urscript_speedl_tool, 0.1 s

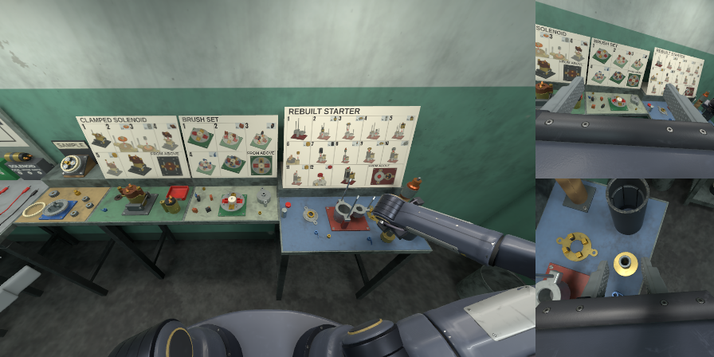R 466 642 384, 53 82 22, 39 0 -92, 44. L -386 294 108, 30 7 95, 94 -20 -28, 110. Base. Head 0 45. Camera 749, 0 71 71, 100 0 0

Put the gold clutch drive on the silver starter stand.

speedl(in_tool([-0.004, -0.004, 0.089, -0.03, 0.04, 0.02]), a=5) # right
rq_move(153) # right
speedl(in_tool([0.000, 0.000, 0.000, 0.00, 0.00, 0.00]), a=5) # left
rq_move(0) # left
set_base([0.000, 0.000, 0.00])
set_head([0.00, 0.00])
